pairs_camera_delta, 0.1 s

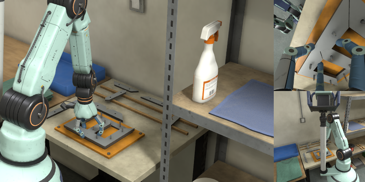R -206 170 1856, -2 87 48, 65 -36 67, 66, tips 0 -21 147, 42 28 147, -42 28 147. Base. Camera 1059, 1 -88 -47

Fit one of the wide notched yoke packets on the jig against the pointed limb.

position x=+0 y=-2 z=-1 grip=-15 thumb thumb_x=+0 thumb_y=+4 thumb_z=-7 index index_x=-2 index_y=-13 index_z=-2 middle middle_x=+0 middle_y=-12 middle_z=-1 | base forward=+0 left=+0 turn_left=+0.0
